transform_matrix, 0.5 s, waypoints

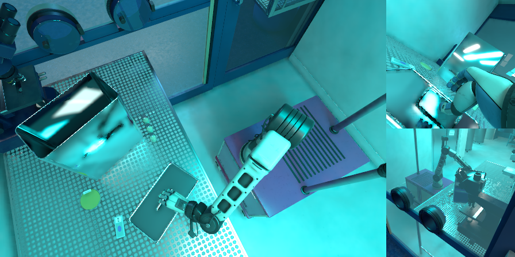R 828 -31 964, 43 -41 -80, 48 -65 59, 34, tips 13 16 104, 18 62 105, 3 63 105, -10 63 103, -23 65 92. Camera 753 67 1887, -17 -34 -92, -90 44 1
matrix: 0.761 0.484 0.432 0.828 0.644 -0.646 -0.410 -0.031 0.080 0.590 -0.803 0.964; gripper: 0.034; thumb: 0.013 0.016 0.104; index: 0.018 0.062 0.105; middle: 0.003 0.063 0.105; ring: -0.010 0.063 0.103; little: -0.023 0.065 0.092

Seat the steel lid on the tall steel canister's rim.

matrix: 0.761 0.484 0.432 0.841 0.644 -0.646 -0.410 -0.044 0.080 0.591 -0.803 0.939; gripper: 0.022; thumb: 0.014 0.028 0.102; index: 0.017 0.055 0.104; middle: 0.003 0.057 0.104; ring: -0.010 0.058 0.103; little: -0.023 0.061 0.092
